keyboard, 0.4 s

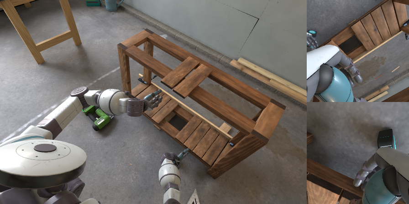R 368 1434 541, 81 0 59, 1 100 -2, 30, tips 22 32 153, 30 83 155, 5 83 154. L 81 846 679, 67 0 74, -1 -100 0, 36, tips 21 -30 153, 30 -86 155, 6 -87 155. Base. Camera 1585, 5 80 59, 100 -6 0

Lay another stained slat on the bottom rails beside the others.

R> d3 w3 x1 L> d11 r46 w11
